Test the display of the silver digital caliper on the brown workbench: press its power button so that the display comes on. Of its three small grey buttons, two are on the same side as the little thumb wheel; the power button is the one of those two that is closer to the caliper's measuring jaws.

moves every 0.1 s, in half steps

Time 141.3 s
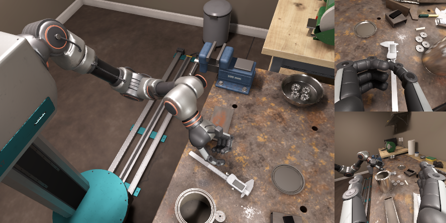C554 R487640240559507581580510441126t500425645i523574647m500574647r477574647e382676220 L526686333552569449430500429000t500500645i523489608m500489608r477489608e449690417

L534510473e517496468
L544514463e519494459
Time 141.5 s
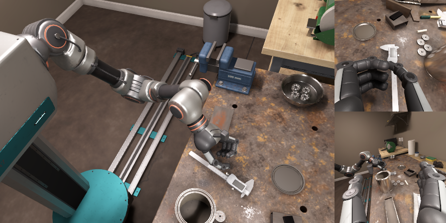C554 R487640240559507581580510441126t500425645i523574647m500574647r477574647e382676220 L531688329552569449430500429000t500500645i523489608m500488608r477489608e451689414

L546518460e521492460
L540520468e519492466
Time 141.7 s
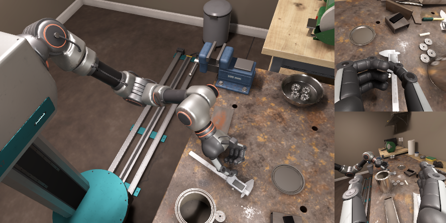C554 R487640240559507581580510441126t500425645i523574647m500574647r477574647e382676220 L536690325551569449430500429000t500500645i523489608m500488608r477489608e454688409

L532520475e512494474
L522520482e506496482
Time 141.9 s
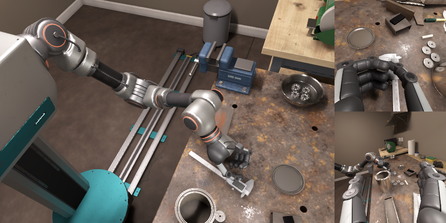C554 R487640240559507581580510441126t500425645i523574647m500574647r477574647e382676220 L539692322551569449430500429000t500500645i523489608m500488608r477489608e455688406

L510518490e500500490
L505514496
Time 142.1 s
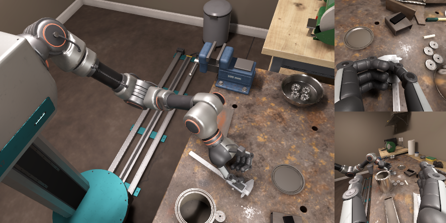C554 R487640240559507581580510441126t500425645i523574647m500574647r477574647e382676220 L540694321551569449430500429000t500500645i523489608m500489608r477489608e455688405

L503514500
L500512500
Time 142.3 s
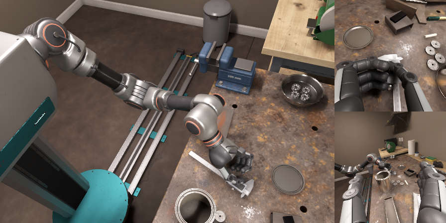C554 R487640240559507581580510441126t500425645i523574647m500574647r477574647e382676220 L540695321552569449430500429000t500500645i523489608m500489608r477489608e455688405

L499510502
L499508502
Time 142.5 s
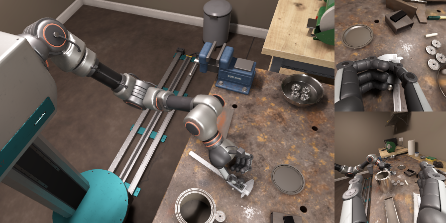C554 R487640240559507581580510441126t500425645i523574647m500574647r477574647e382676220 L540696321552569449430500429000t500500645i523489608m500488608r477489608e455688405

L500510500
Lt500500501
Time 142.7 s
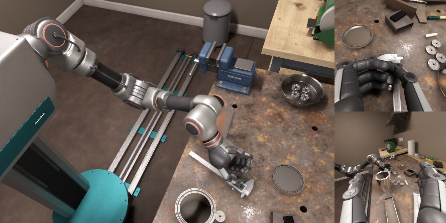C554 R487640240559507581580510441126t500425645i523574647m500574647r477574647e382676220 L540696321552568449430500429000t500499644i523489608m500489608r477489608e455688405

hold
hold
L500490503t500502502
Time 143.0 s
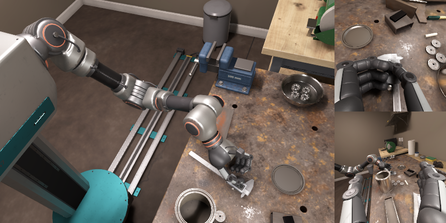C554 R487640240559507581580510441126t500425645i523574647m500574647r477574647e382676220 L540696321552568449430500429000t500498644i523489608m500489608r477489608e454688405

L499470504500500500500t500503502
L491446508498500499500t500502501e509494502
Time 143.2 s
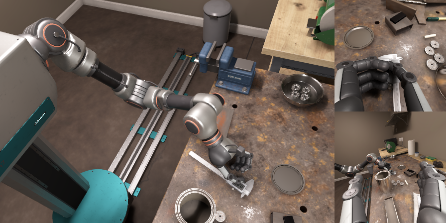C554 R487640240559507581580510441126t500425645i523574647m500574647r477574647e382676220 L540693322552569449430500429000t500500646i523489608m500488608r477489608e456687406

L483428515497500498500t500501500e509492507
L472420526497500498500t500500499e508492519
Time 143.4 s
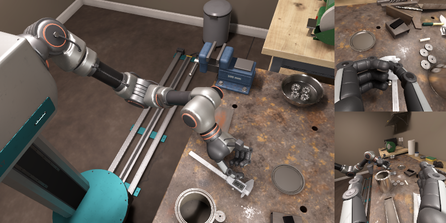C554 R487640240559507581580510441126t500425645i523574647m500574647r477574647e382676220 L538685323553567448430500429000t500500646i523489608m500488608r477489608e457687407

L461420538497500498500e505492529
L453428547497500498500e499496537
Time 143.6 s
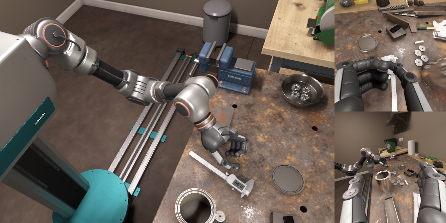C554 R487640240559507581580510441126t500425645i523574647m500574647r477574647e382676220 L535678326553566448430500429000t500500645i523489608m500489608r477489608e457686410

L448434551497500498500e494498541
L448444551497500498500e494498541
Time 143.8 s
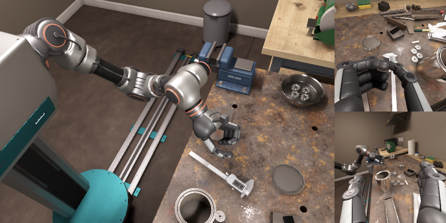C554 R487640240559507581580510441126t500425645i523574647m500574647r477574647e382676220 L528669333555565447430500428000t500500645i523489608m500489608r477489608e456686414

L452454546497502498500e493498538
L461464538e494498531
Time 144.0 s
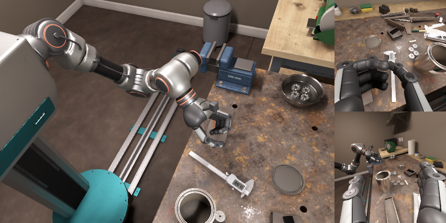C554 R487640240559507581580510441126t500425645i523574647m500574647r477574647e382676220 L523663338556563446430500429000t500500645i523489608m500489608r477489608e456685418

L472476529498500499500
L486488515
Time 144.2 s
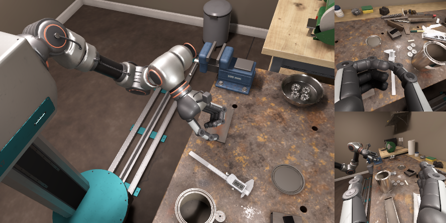C554 R487640240559507581580510441126t500425645i523574647m500574647r477574647e382676220 L519660342556562445430500429000t500500645i523489608m500488608r477489608e455685421

L495496504
hold
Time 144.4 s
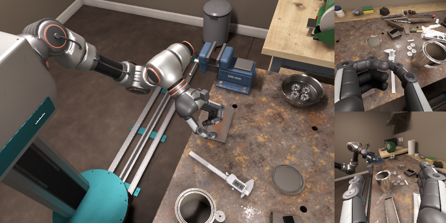C554 R487640240559507581580510441126t500425645i523574647m500574647r477574647e382676220 L519660342556562445430500429000t500500645i523489608m500489608r477489608e455685422

hold
Li500500501m500500501r500500501
Lt500511504i500496511m500497511r500496511
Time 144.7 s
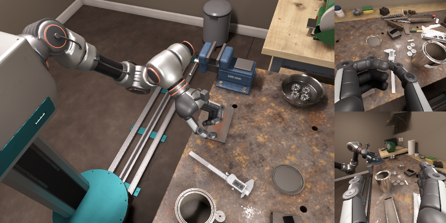C554 R487640240559507581580510441126t500425645i523574647m500574647r477574647e382676220 L519660342556562445430500429000t500500645i523489609m500488609r477489609e455685422

Lt500535508i500480531m500480531r500480531
Lt500556505i500454537m500454537r500454537
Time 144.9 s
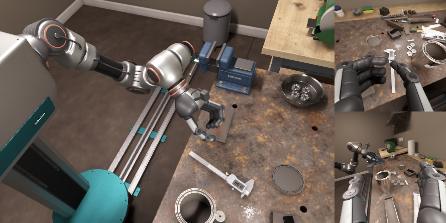C554 R487640240559507581580510441126t500425645i523574647m500574647r477574647e382676220 L519660342556562445430500429008t500509648i523485622m500484622r477485622e455685422

Lt500558500i500444526m500445526r500444526
Lt500549493i500460509m500460509r500460509
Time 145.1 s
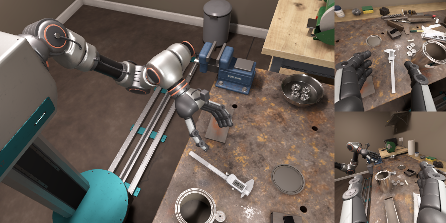C554 R487640240559507581580510441126t500425645i523574647m500574647r477574647e382676220 L519660342556562445430500429095t500552652i523440649m500440648r477440649e455685422

Lt500531492i500481500r500481500
Li500491498m500491498r500491498
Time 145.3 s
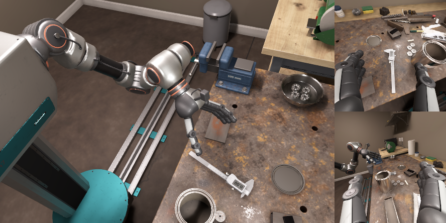C554 R487640240559507581580510441126t500425645i523574647m500574647r477574647e382676220 L519660342556562445430500429123t500571647i523431648m500431647r477431648e455685422

hold
hold
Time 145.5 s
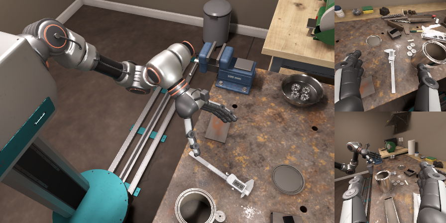C554 R487640240559507581580510441126t500425645i523574647m500574647r477574647e382676220 L519660342556562445430500429127t500574645i523427647m500427646r477427647e455685422

hold
hold
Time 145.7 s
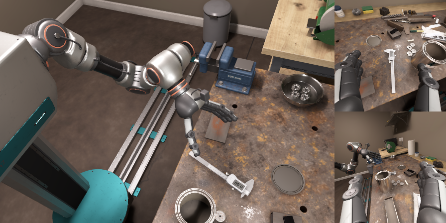C554 R487640240559507581580510441126t500425645i523574647m500574647r477574647e382676220 L519660342556562445430500429127t500575645i523426646m500426646r477426646e455685422

hold
hold
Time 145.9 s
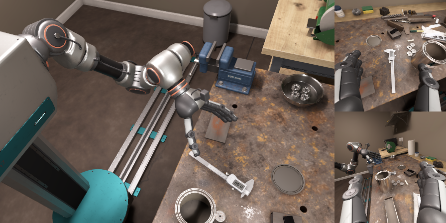C554 R487640240559507581580510441126t500425645i523574647m500574647r477574647e382676220 L519660342556562445430500429127t500576645i523426646m500426646r477426646e455685422

hold
hold
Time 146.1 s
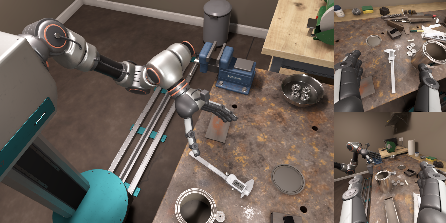C554 R487640240559507581580510441126t500425645i523574647m500574647r477574647e382676220 L519660342556562445430500429127t500576645i523426646m500426646r477426646e455685422

hold
hold
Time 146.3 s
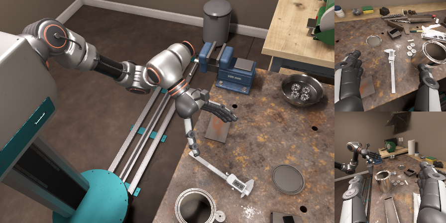C554 R487640240559507581580510441126t500425645i523574647m500574647r477574647e382676220 L519660342556562445430500429127t500576645i523426646m500426646r477426646e455685422

done
